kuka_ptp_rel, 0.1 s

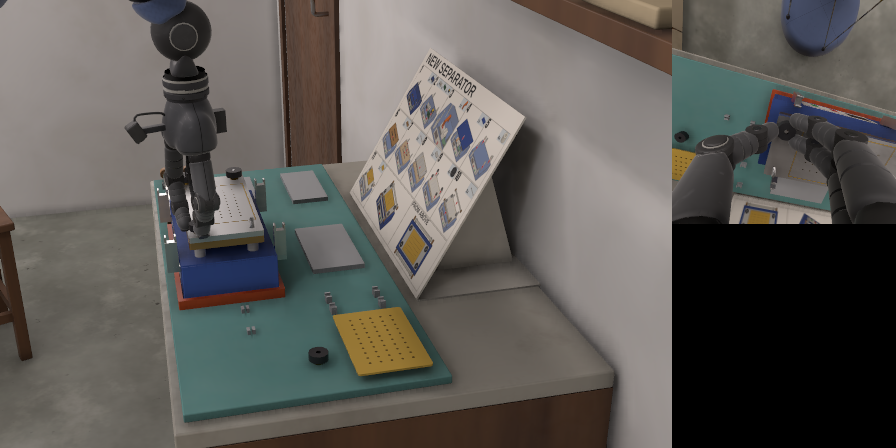R joints 130 31 -113 126 -69 27 80, 587 -85 134, 0 1 -100, -24 97 1, 13, tips 0 -18 176, 15 17 178, -15 18 177. Torso joints 525. Base. Camera 577 -1286 650, 15 90 -41, 98 -18 -2

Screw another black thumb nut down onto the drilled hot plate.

PTP_REL {A1 -0.47, A2 -0.02, A3 0.60, A4 -0.17, A5 -0.72, A6 0.09, A7 10.10}
GRIP(0.0)
